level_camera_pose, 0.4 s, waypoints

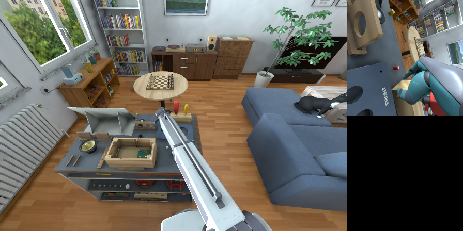R -64 790 790, 40 90 18, -43 1 90, 13, tips 15 25 122, 15 69 123, 6 36 87, -9 31 78, -19 32 71. Base. Camera 879, 0 69 73, 100 0 0
R484698448540590518457501590013t500500500i500500500m500500500r500500500l500500500 B500500500

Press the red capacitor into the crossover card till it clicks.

R476700460537589526441501581013t500501500m500500499r500500499l501501500
